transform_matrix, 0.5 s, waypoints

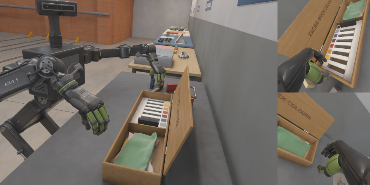R 484 -385 1010, 16 0 -99, 99 0 16, 37, tips 15 21 124, 21 73 126, 4 73 125, -13 73 122, -28 75 110. L 521 263 947, 2 0 -100, -82 58 -1, 34, tips 15 -22 124, 24 -72 125, 6 -72 125, -10 -40 66, -22 -39 59. Base. Camera 759 -832 1357, -27 88 -39, 94 33 7
right matrix: 0.005 0.986 0.164 0.484 1.000 -0.005 -0.001 -0.385 -0.001 0.164 -0.986 1.010; gripper: 0.037; thumb: 0.015 0.021 0.124; index: 0.021 0.073 0.126; middle: 0.004 0.073 0.125; ring: -0.013 0.073 0.122; little: -0.028 0.075 0.110
left matrix: -0.577 -0.817 0.017 0.521 -0.817 0.577 0.002 0.263 -0.011 -0.013 -1.000 0.947; gripper: 0.034; thumb: 0.015 -0.022 0.124; index: 0.024 -0.072 0.125; middle: 0.006 -0.072 0.125; ring: -0.010 -0.040 0.066; little: -0.022 -0.039 0.059
base: 0.000 0.000 0.000

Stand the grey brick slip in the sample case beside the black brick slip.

right matrix: 0.005 0.986 0.164 0.484 1.000 -0.005 -0.002 -0.384 -0.001 0.164 -0.986 1.010; thumb: 0.015 0.021 0.125; ring: -0.012 0.073 0.121; little: -0.027 0.075 0.109
left matrix: -0.239 -0.971 0.014 0.502 -0.971 0.239 0.009 0.371 -0.012 -0.011 -1.000 0.942; gripper: 0.035; index: 0.024 -0.071 0.125; middle: 0.006 -0.071 0.125; little: -0.021 -0.039 0.059
